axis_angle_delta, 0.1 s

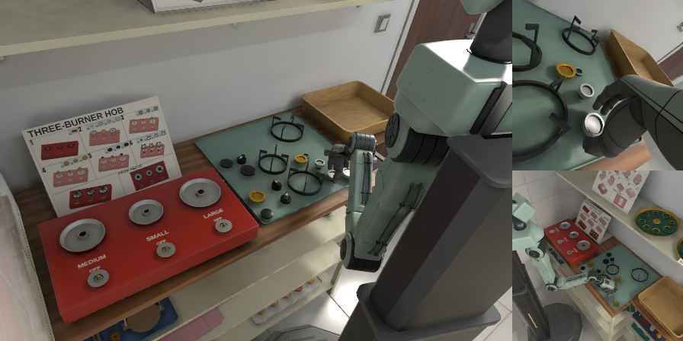R 530 -129 40, 0 0 -100, 96 -28 0, 58, tips 19 18 148, 31 95 150, 8 95 150, -13 48 80. Base. Camera -385 467 909, 72 -23 -65, -22 -97 9

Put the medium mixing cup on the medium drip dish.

position: 0.0 0.0 -0.6; rotation: -0.41 -0.91 -0.06 0.1; gripper: 5.8; thumb: 0.0 -0.1 0.0; index: 0.0 0.0 0.0; middle: 0.0 0.0 0.0; ring: 0.0 0.1 0.0
